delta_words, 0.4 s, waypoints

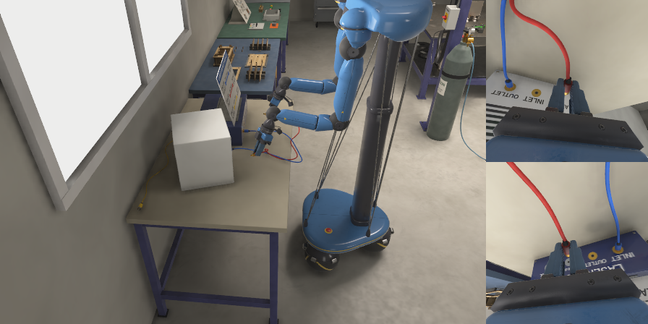R 109 1158 2111, -40 91 13, -30 0 -95, 15. L 25 1160 1700, -38 91 -15, 35 0 -94, 15. Base. Camera 1269, -2 58 81, 100 4 0

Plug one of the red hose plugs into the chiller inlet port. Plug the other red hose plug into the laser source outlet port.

R left 77 down 34 near 29 ccw 13 close 15 L left 76 down 30 away 41 cw 9 close 15 B500500500
